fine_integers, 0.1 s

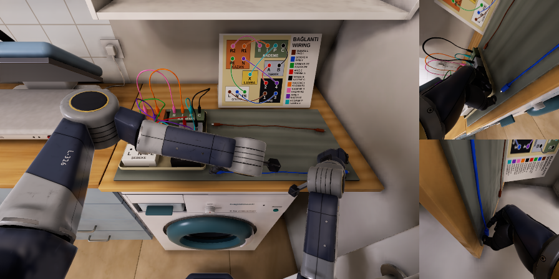R 446 -425 920, 1 -80 -61, 100 0 1, 11, tips 14 28 124, 15 66 126, 6 43 74, -10 40 66, -21 39 59. L 445 -7 957, 0 38 -93, -100 -1 0, 12, tips 15 -28 124, 15 -66 125, 6 -44 74, -10 -40 66, -21 -39 59. Base. Head 0 48. Camera 111 0 1450, 67 0 -75, 0 -100 0
44612,-42534,91993,16679,16679,-8194,1145,1411,2822,12398,1480,6584,12550,624,4348,7381,-968,4023,6580,-2121,3879,5922,44505,-687,95692,-20238,19939,3912,1154,1522,-2814,12439,1498,-6575,12540,650,-4360,7412,-975,-3999,6595,-2146,-3886,5942,0,0,0,2,8394

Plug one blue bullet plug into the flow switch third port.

44610,-42577,91737,16731,16761,-8185,0,1511,3222,12398,1580,5984,12550,578,4384,7324,-974,4026,6563,-2095,3888,5889,44509,-703,95697,-20233,19934,3926,1145,1508,-2819,12439,1468,-6530,12572,639,-4399,7344,-980,-4004,6584,-2116,-3898,5858,-2,-4,-1,0,8392
